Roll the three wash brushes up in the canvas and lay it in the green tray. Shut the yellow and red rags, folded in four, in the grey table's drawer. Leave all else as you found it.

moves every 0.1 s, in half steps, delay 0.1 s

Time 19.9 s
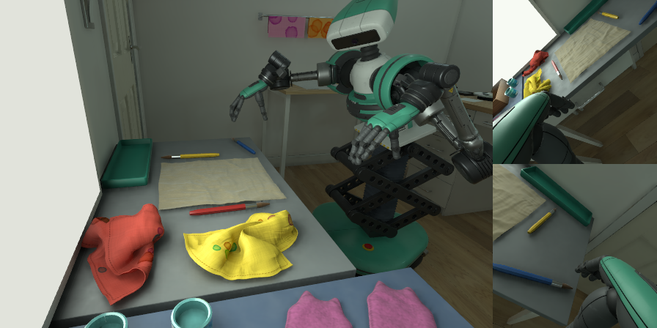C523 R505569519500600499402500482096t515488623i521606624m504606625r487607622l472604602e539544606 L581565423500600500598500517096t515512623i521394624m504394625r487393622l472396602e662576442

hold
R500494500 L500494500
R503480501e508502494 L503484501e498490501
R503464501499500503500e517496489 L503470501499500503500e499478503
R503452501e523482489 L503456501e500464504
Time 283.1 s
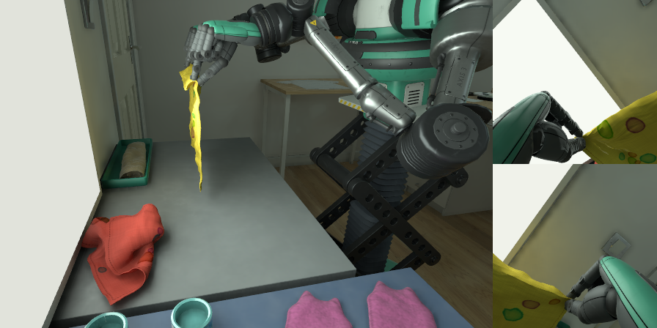C523 R463518458449585488417447481000t515539625i517551626m506545563r490543556l478541551e521509552 L477517398449585489583553519000t514464625i517450625m506455563r490457556l478458551e576536360

R480498487 L480498487 B488496500
R475500485 L477502485 B487496500
R475500485 L475500485 B486495500
R475498485 L474498484 B485495500
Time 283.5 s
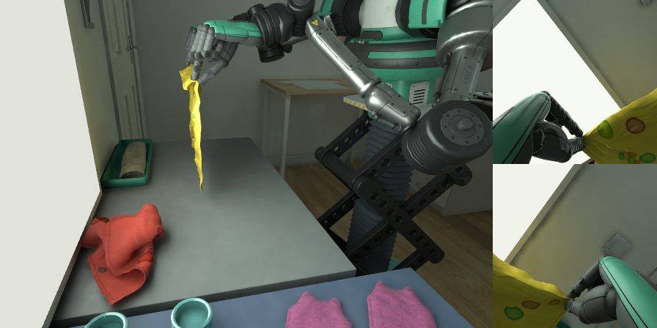C523 R463518458449585488417447481000t515539625i517551626m506545563r490543556l478541551e524509552 L477518398449585489583553519000t514464625i517450625m506455563r490457556l478458551e579535362

R474498484 L474498484 B484495500
R472498485 L472498485 B484495500
R473498482 L472498483 B484495500
R471500481 L472500483e488490495 B484495500
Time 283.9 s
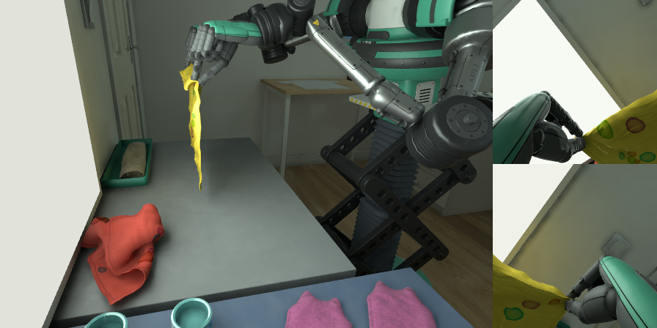C523 R463517458449585488417447481000t515539625i517551626m506545563r490543556l478541551e527510551 L477517398449585489583553519000t514464625i517450625m506455563r490457556l478458551e583533366

R469500482 L472500483 B483495500
R472498483 L471500481 B483495500
R474498484e489494481 L472498483 B483495500
R473498482 L473498482 B484495500
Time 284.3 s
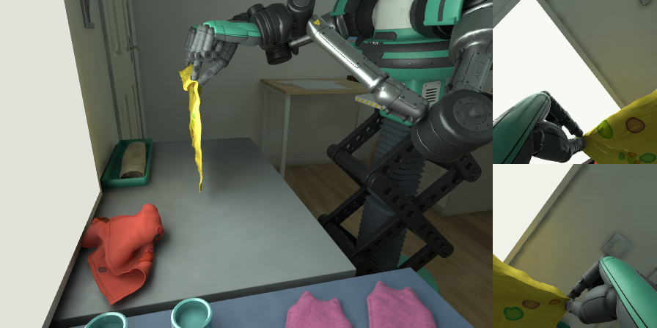C523 R463517458449585488417447481000t515539625i517551626m506545563r490543556l478541551e531510550 L477518398449585489583553519000t514464625i517450625m506455563r490457556l478458551e586532369

R470500484 L472500483 B484495500
R472500483 L472500483 B484495500
R472498485 L474500484 B485495499
R477498485 L477498485 B485495500
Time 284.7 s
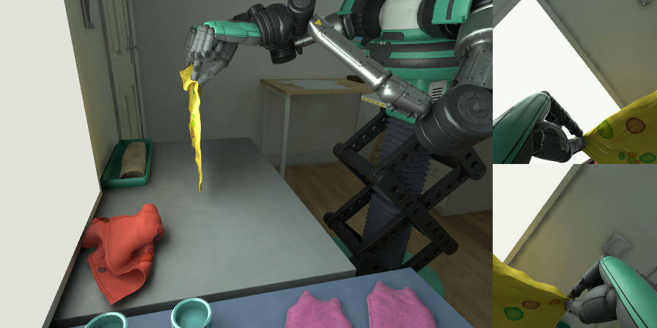C523 R463518458449585488417447481000t515539625i517551626m506545563r490543556l478541551e535510549 L477517398449585489583553519000t514464625i517450625m506455563r490457556l478458551e589530374

R475498485 L475498485 B486495500
R477500485 L475500485 B487496500
R479498488 L479500488 B488496500
R480500487 L480500487 B488496500
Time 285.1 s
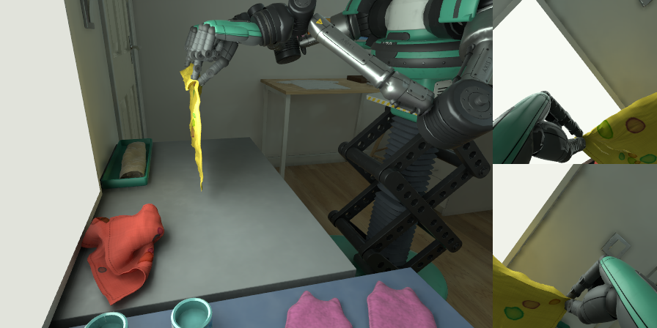C523 R463517458448585488417447481000t515539625i517551626m506545563r490543556l478541551e538509548 L477517398448585489583553519000t514464625i517450625m506455563r490457556l478458551e592529377

R481498489 L483498488 B489497500
R485498492 L486498489 B491497500
R487498491 L487500491 B492497500
R487500491 L487500491 B493498500
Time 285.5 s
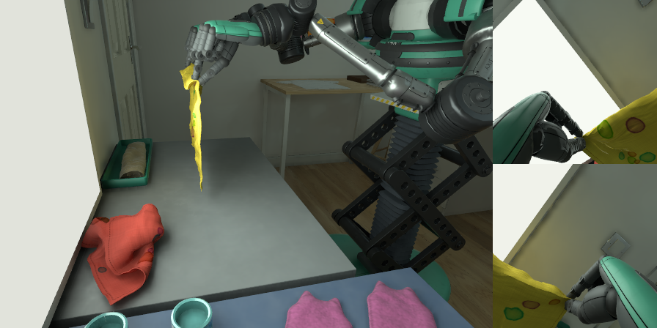C523 R464517459448585488417447481000t515539625i517551626m506545563r490543556l478541551e541509547 L478517398448585489583553519000t514464625i517450625m506455563r490457556l478458551e594528380

R488500495 L489500496 B494499500
R493500495 L494498496 B496499500
L496500495 B497499500
R497500499
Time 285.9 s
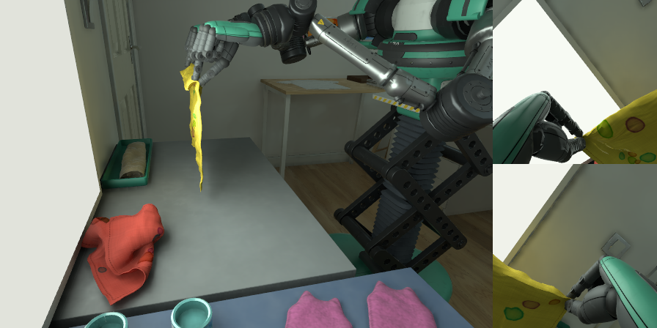C523 R464517458448585488417447481000t515539625i517551626m506545563r490543556l478541551e542509546 L478517398448585489583553519000t514464625i517450625m506455563r490457556l478458551e595527381

hold
hold
hold
hold
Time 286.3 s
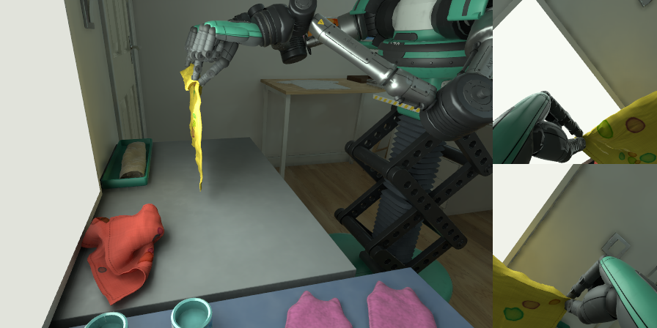C523 R463517458448585488417447481000t515539625i517551626m506545563r490543556l478541551e543509546 L478517398448585489583553519000t514464625i517450625m506455563r490457556l478458551e595527381

hold
hold
R500502504 L500500504
R499504512 L497500512
R495506522501500497500 L496500524501500497500
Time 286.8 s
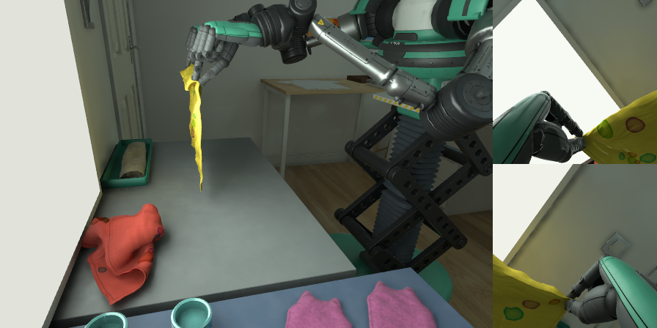C523 R463518460448585488417447481000t515539625i517551626m506545563r490543556l478541551e543509547 L477518400448585489583553519000t514464625i517450625m506455563r490457556l478458551e594527382

R494510529 L495502531
R494512534501500497500 L493502535501500497500
R493514537500500496500 L493502537501500497500
R493512537500500496500 L493502537500500496500
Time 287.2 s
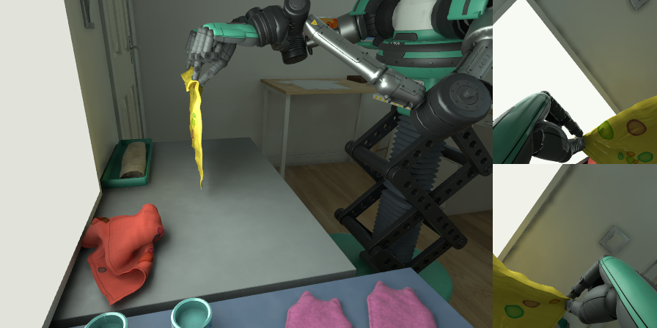C523 R462520466450586488416449481000t515539625i517551626m506545563r490543556l478541551e544509552 L476518406450586489584551519000t514464625i517450625m506455563r490457556l478458551e591528386

R494512538501500497500 L494502538
R494512538503500496500 L493502539501498497500
R493512537 L494504538501498497500
R495514536500500496500 L496504538500500496500
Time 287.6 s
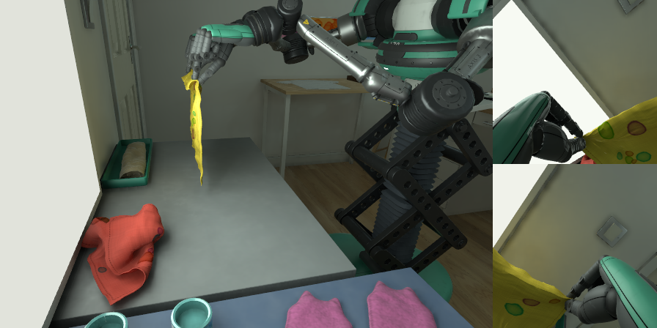C523 R461523474452587489415451480000t515539625i517551626m506545563r490543556l478541551e547510558 L475519414453587489585549520000t514464625i517450625m506455563r490457556l478458551e587528391

R500514536500500496500e510494530 L500504536
R505512533 L503506534501500497500
R509512531501500497500 L510510533501500497500
R518516527502500495500 L516510528501500497500
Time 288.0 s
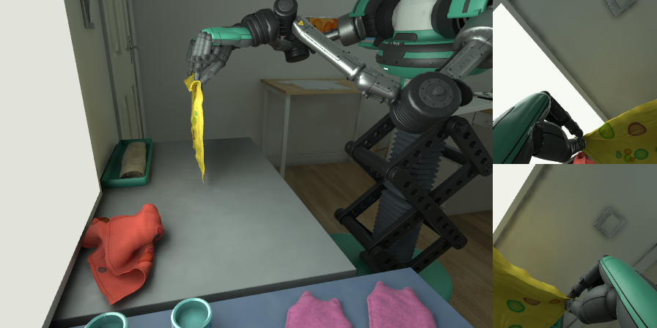C523 R461526481455588489414453480000t515539625i517551626m506545563r490543556l478541551e549509564 L475521422454588490586547520000t514464625i517450625m506455563r490457556l478458551e585528395

R522516523 L524514522500500496500
R527518518503500496500 L528518517502500495500
R529518513502500495500 L530520512502500495500
R531520509 L531520509502500495500e518510491
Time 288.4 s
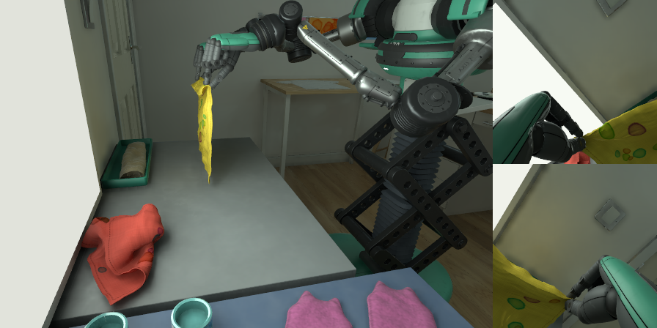C523 R467530485458590490412456479000t515539625i517551626m506545563r490543556l478541551e552510569 L481525426457590490588544521000t514464625i517450625m506455563r490457556l478458551e588531395

R533522508500500496500 L530520507500500496500e517510489
R533522508502500495500 L530522507500500496500e518512491
R530524507501500493500 L530524507502500495500
R529522506502500495500 L530524507502500495500
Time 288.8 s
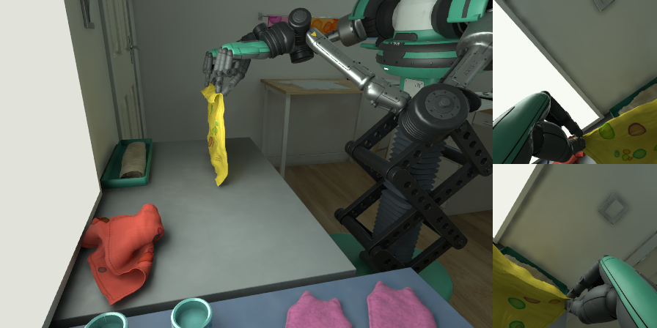C523 R474536487461592491411460479000t515539625i517551626m506545563r490543556l478541551e555511572 L488530427461592491589540521000t514464625i517450625m506455563r490457556l478458551e592534393

R529524506502500495500 L530524507502500495500
R530524507502500495500 L530524507501500493500
R530524507501500493500 L529524506501500493500
R530526507501500493500 L530524507502500495500
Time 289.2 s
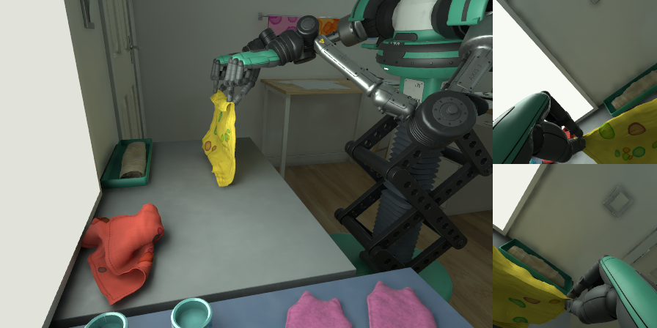C523 R480540488464593492409463479000t515539625i517551626m506545563r490543556l478541551e558511575 L494535429464593492591537521000t514464625i517450625m506455563r490457556l478458551e596537392

R529526508502500495500 L529524506502500495500
R529524508502500495500 L529524506502500495500
R529524506502500495500e509496513 L529524508501500493500
R529524506502500495500 L529524508
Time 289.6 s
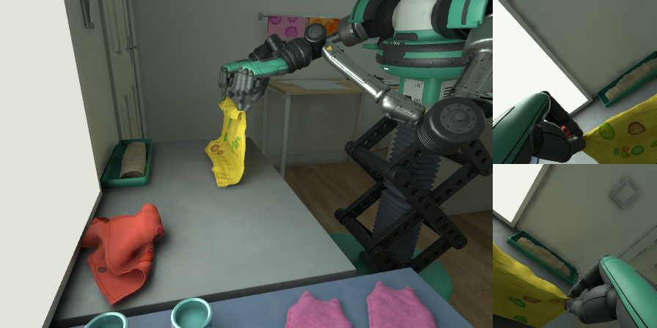C523 R486546490468594492408467478000t515539625i517551626m506545563r490543556l478541551e560512577 L500540430468594493592533522000t514464625i517450625m506455563r490457556l478458551e600539392

R529524508502500495500 L530524507500500496500
R530524507502500495500 L529526506502500495500
R530524507502500495500 L529526506501500493500
R529524506502500495500 L530524507501500493500
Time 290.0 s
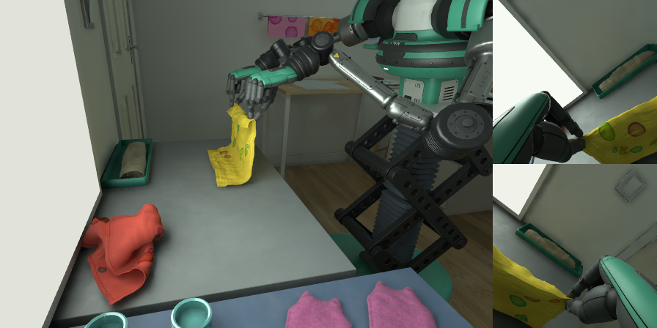C523 R492551491471596494407471478000t515539625i517551626m506545563r490543556l478541551e562512580 L506545431471596493593529522000t514465625i517450625m506455563r490457556l478458551e604541391

R529524506501500493500 L530524507502500495500
R530524507 L529524508502500495500
R530524507502500495500 L530526507502500495500
R529526508502500495500 L530524507500500496500e521504492
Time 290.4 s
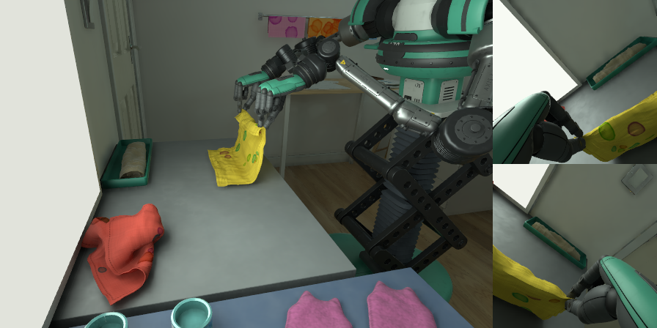C523 R499556493475597494406475478000t515539625i517551626m506545563r490543556l478541551e565513582 L513551433475597495594526522000t514465625i517450625m506455563r490457556l478458551e609544391

R528524506502500495500 L529524506500500496500
R528524506502500495500 L528522506502500495500
R526522507500500496500 L526524507502500495500
R521516506500500496500 L521516506500500496500
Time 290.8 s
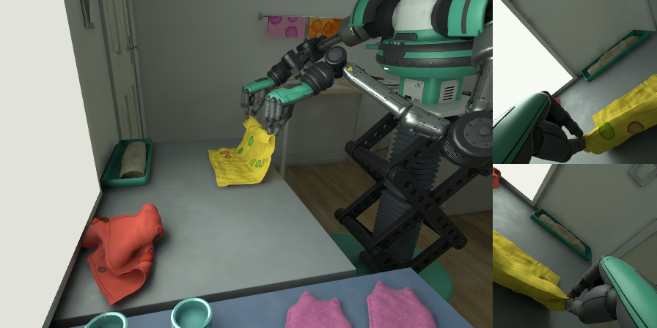C523 R505562494479598495405478478000t515539625i517551626m506545563r490543556l478541551e567513584 L519556434478597495595522522000t514465625i517450625m506455563r490457556l478458551e613545390

R514510502 L512510503
R507504501 L505504502
hold
hold
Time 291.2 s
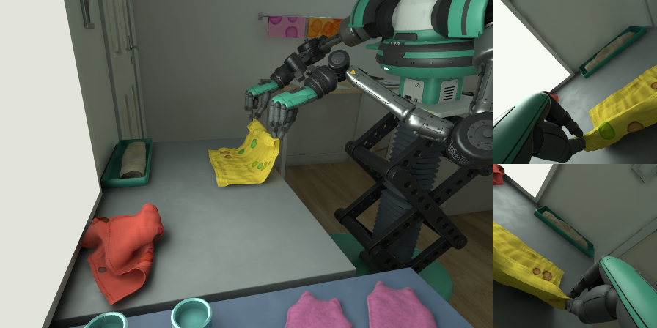C523 R507563495480598495405479477000t515539625i517551626m506545563r490543556l478541551e568513584 L521557435479598495595521522000t514465625i517450625m506455563r490457556l478458551e615545390

R500500500
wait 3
R497500499499500503500 L495502498501500502500
R492502497498500505500 L489504496500500504500
R485508496498500510500 L482508495496500511500
R480510496496500515500 L475512494496500515500
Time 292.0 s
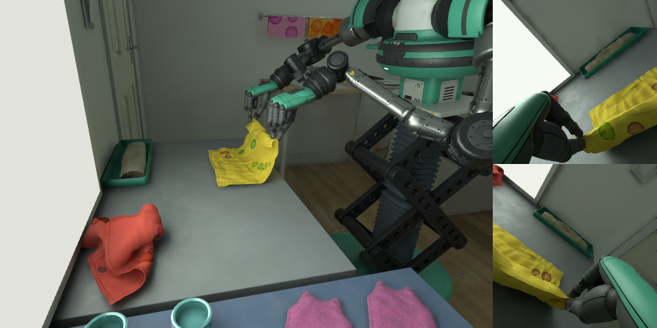C523 R505563494477597495405477478000t515539625i517551626m506545563r490543556l478541551e568514584 L519558434477597495595523522000t514465625i517450625m506455563r490457556l478458551e615545390

R478510495495500518500 L470516493495500518500
R477510494496500520500 L469516491496500520500
R477514494496500520500 L470518493496500520500
R477514494494500519500 L470518493496500520500
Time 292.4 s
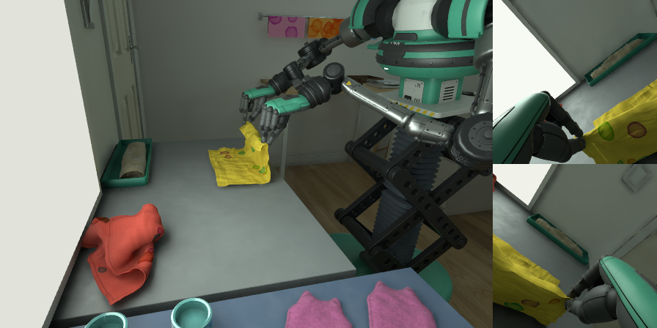C523 R500566493465593492409464478000t515539625i517551626m506545563r490543556l478541551e569517582 L512561433465593492591536521000t514464625i517450625m506455563r490457556l478458551e617546390

R478516495494500516500 L470520493495500518500
R476518496496500515500e497512490 L470524493495500513500
R477520494497500512500 L472526494497500512500
R477520494497500512500 L473528495499500512500
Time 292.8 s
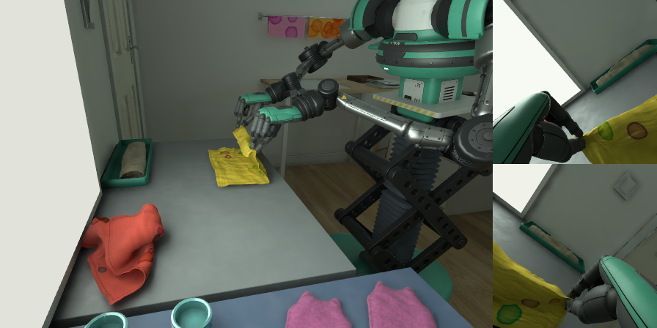C523 R495569492455588489414453480000t515539625i517551626m506545563r490543556l478541551e569520580 L505566431455589489586546520000t514464625i517450625m506455563r490457556l478458551e617547391

R479522494496500511500 L475528494499500512500e496500506
R479522494496500511500 L475528494497500512500
R478520495497500512500 L474528493497500512500
R478522495497500512500 L475530494496500511500
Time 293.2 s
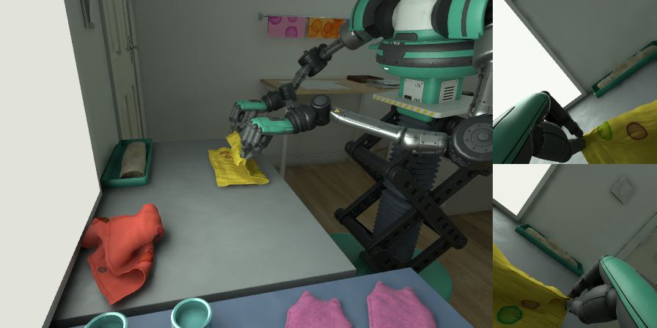C523 R490574490448584487418446481000t515539625i517551626m506545563r490543556l478541551e569524577 L499571430447584488582554519000t514464625i517450625m506455563r490457556l478458551e616547393

R478522495496500511500 L475526494496500511500
R479518494498500510500 L477524494498500510500
R485512496499500507500 L482518495500500509500
R490508498498500505500 L489512496498500505500
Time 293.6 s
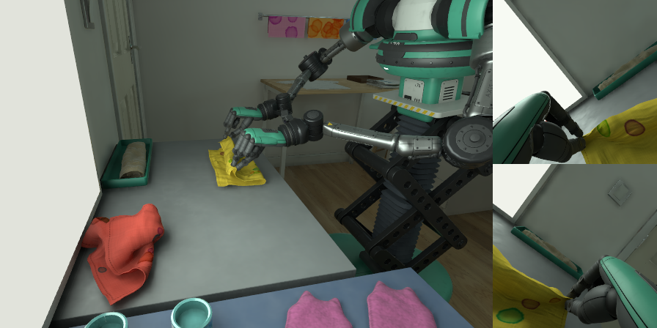C523 R485578489442580486422440481000t515539625i517551626m506545563r490543556l478541551e569528574 L494577429442580486578560518000t514464625i517450625m506455563r490457556l478458551e615548396

L495504498499500503500
hold
L500498500
hold
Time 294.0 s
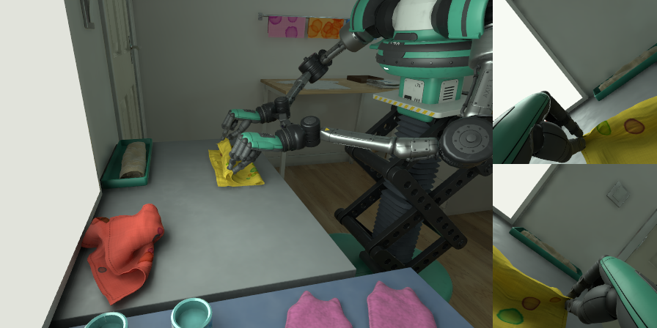C523 R484579489441579486423439482000t515539625i517551626m506545563r490543556l478541551e569528573 L493578428440579486577562518000t514464625i517450625m506455563r490457556l478458551e615548397

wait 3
R497500499 L497500499
R495500498 L495502498
R490500498 L490502498
R488500497 L488502497
R488502497 L487506495
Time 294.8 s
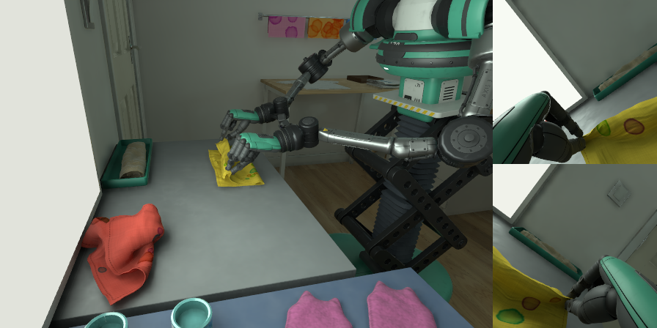C523 R482579489441579486423439482000t515539625i517551626m506545563r490543556l478541551e569529572 L491578428440579486577562518000t514464625i517450625m506455563r490457556l478458551e613548398

R490504498501500497500 L489508496501500497500
R495508498503500492500 L493510499503500492500
R499512498504500489500 L498512501503500488500
R503514501503500488500 L501514502502500486500
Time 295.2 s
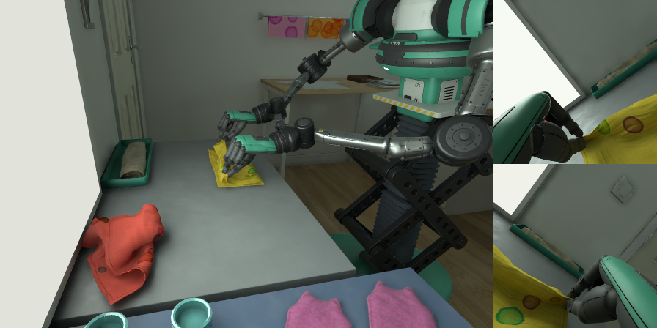C523 R481581488444582487420443481000t515539625i517551626m506545563r490543556l478541551e568529571 L490581428444582487580557519000t514464625i517450625m506455563r490457556l478458551e611548398

R504516500504500485500 L503514501504500485500
R503514501505500482500 L502512499505500482500
R500510500506500479500 L502510499506500479500
R499506503506500477500 L499508498505500478500
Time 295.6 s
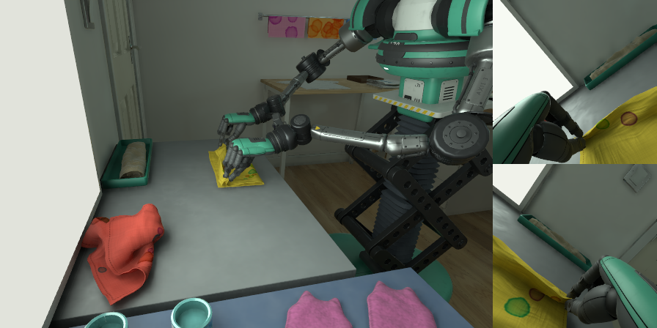C523 R482584489455589489414454479000t515539625i517551626m506545563r490543556l478541551e566527571 L490584428455589490586546521000t514464625i517450625m506455563r490457556l478458551e609546397

R501506502507500474500 L499506498506500475500e471484492
R500506500506500472500e475476494 L500504500506500472500
R499504498506500472500 L500502500506500472500
R500502500505500473500 L499504503507500474500
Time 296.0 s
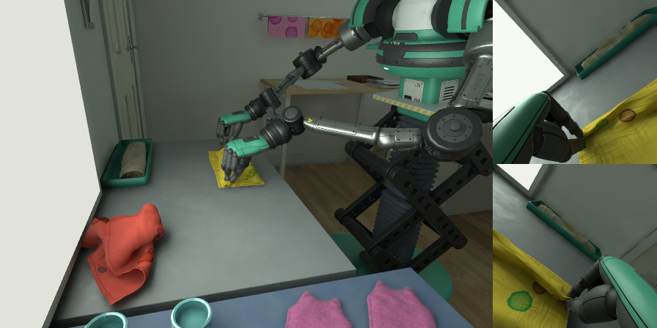C523 R482586489472596494407471478000t515540625i517551626m506545563r490543556l478541551e561523569 L491585428472596494593529522000t514465625i517450625m506455563r490457556l478458551e603543396

R502504499506500475500 L498504501506500475500
R500502500505500482500 L500502500504502480500
R500500500503500488500 L500502500503502488500i503516493
L500500500502500495500
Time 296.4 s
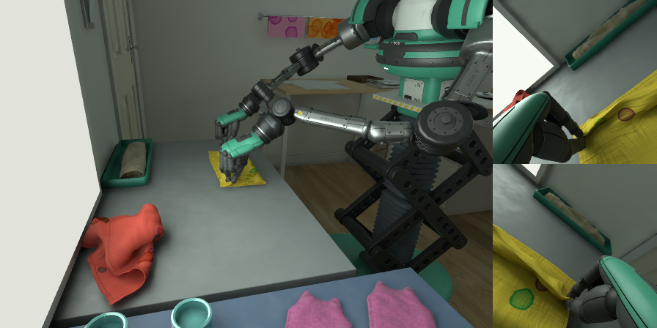C523 R483586489486599496404485477000t515540625i517551626m506545563r490543556l478541551e558521567 L491586428486599497596515522000t514465625i517451625m506455563r490457556l478458551e599541397

hold
hold
hold
R500500500501500497500 L500502500499500498500
R497502499504502489500 L499502498502500490500
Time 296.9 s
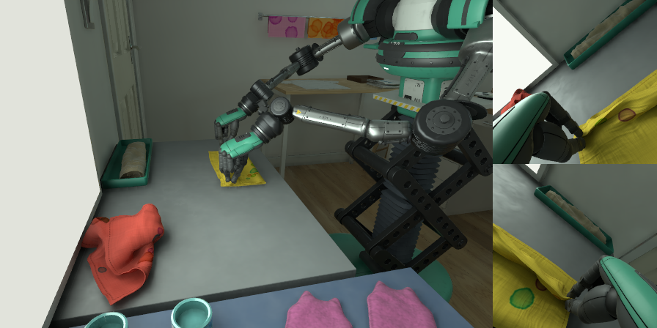C523 R483586489487599497404487477000t515540625i517551626m506545563r490543556l478541551e558521567 L491586428487599497596514523000t514464625i517450625m506455563r490457556l478458551e598541397

R497502499505502482500 L497502499505500482500
R497502499505500482500 L497502499504500480500
R497502499504500485500 L497502499504500485500
Rt501512496i501488495m500499503r500499502l500499501 L498500501t503485496i502511496m500501503r500501502l500501501
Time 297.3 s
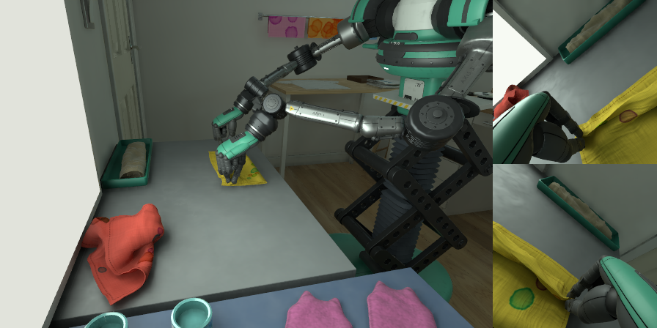C523 R483587489499600500403499477000t514539625i517551626m506545563r490543556l478541551e555520564 L491586428499600500597501523000t513464625i517451625m506455563r490457556l478458551e594538399

R500498500t501503498i500498498m500498507r500499504l501498506 Lt502493498i500500499m500502507r500501503l501501503
Rt501497500i499505500m500499507r500497507l501498505 Lt502499499i499493500m500501507r500502508l501503506
Ri499505500m500499508r500498507 Lt502500499i499491500m500500506r500501505l501502507
Rt501497500i499505500m500500503r500499505l500500502 Li499491499m500500506
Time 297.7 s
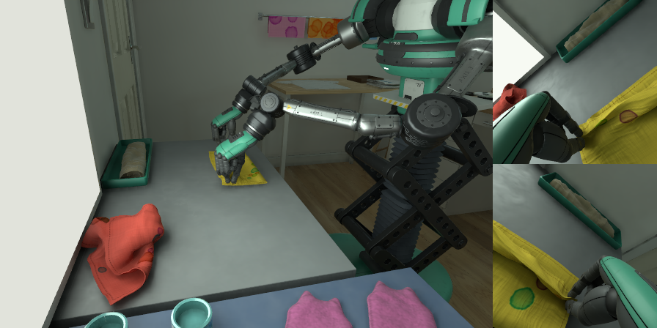C523 R483587489500600500403500477000t515537625i516555625m506543570r490540563l479539556e555519564 L491587428500600500597500523000t515463624i516446625m506456570r490459562l479461556e594538399

Rm500500502r500500502l500500502 Lm500500502r500500502
Rt500499500i500501500m500500502r500500502 Li500499501m500500502r500500502l500500502
Rm500500502l500500502 Lt500496499i500502500r500501503l500500501
Lt501491497i501508498m500500499r500501500l500500499
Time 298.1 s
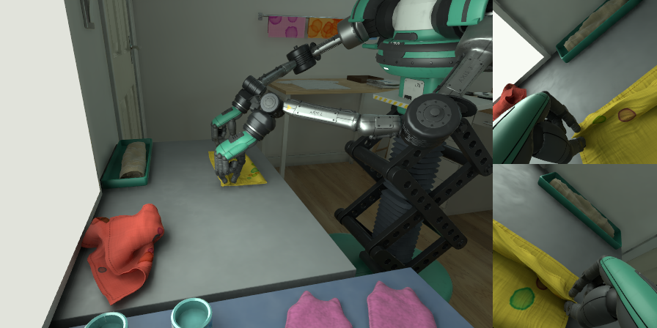C523 R483587489500600500403500477000t515536625i516558625m506543574r490540566l478539558e555519564 L491587428499600500597501523000t515463624i516442625m506456573r490459565l479461560e594538399

R500500500t500501500 Lt501486495i502512495m500500497r500500497l501500497
R500502500l501500501 Lt500503501i500498501m500500501r500500501l501500500
Lt499505502l500500501
R500502500 Li499497502r500500502
